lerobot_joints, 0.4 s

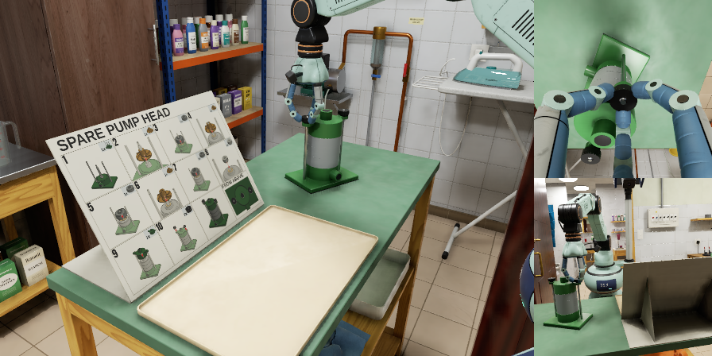R joints 14 40 62 2 70 18, 593 -145 989, -1 0 -100, 85 -53 -1, 22, tips 0 -19 146, 18 9 146, -16 9 146. Torso joints 258. Base. Camera 147 805 1296, 46 -78 -42, -86 -51 1
{"j1.pos": 13.6, "j2.pos": 39.7, "j3.pos": 61.9, "j4.pos": 2.0, "j5.pos": 70.3, "j6.pos": 17.8, "grip.pos": 16, "thumb_x.pos": 0.0, "thumb_y.pos": -18.9, "thumb_z.pos": 145.7, "index_x.pos": 17.6, "index_y.pos": 8.7, "index_z.pos": 146.0, "middle_x.pos": -16.0, "middle_y.pos": 9.5, "middle_z.pos": 145.9, "t1.pos": 258.5, "forward.pos": 0.0, "left.pos": 0.0, "turn_left.pos": 0.0}

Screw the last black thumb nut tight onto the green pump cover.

{"j1.pos": 13.7, "j2.pos": 39.9, "j3.pos": 61.5, "j4.pos": 2.2, "j5.pos": 70.6, "j6.pos": 46.4, "grip.pos": 5, "thumb_x.pos": 0.0, "thumb_y.pos": 7.7, "thumb_z.pos": 129.3, "index_x.pos": -18.5, "index_y.pos": -7.4, "index_z.pos": 119.5, "middle_x.pos": 16.1, "middle_y.pos": -10.7, "middle_z.pos": 119.9, "t1.pos": 258.5, "forward.pos": 0.1, "left.pos": 0.1, "turn_left.pos": 0.0}
